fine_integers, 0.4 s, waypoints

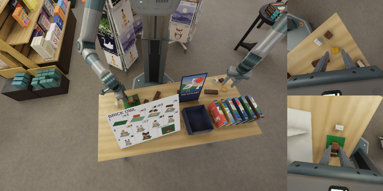R 468 -168 76, -7 16 -98, -91 -42 0, 31. L 279 573 69, 0 0 -100, 21 98 0, 52. Base. Camera 863 59 910, -46 -10 -88, -12 99 -5
46826,-16837,7613,-25593,16376,2223,3070,27854,57278,6883,3338,31221,-33,5176,0,0,0

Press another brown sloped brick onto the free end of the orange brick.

46753,-16763,5266,-25591,16386,2203,2071,27863,57301,6881,3354,31213,-44,5176,-2,12,4
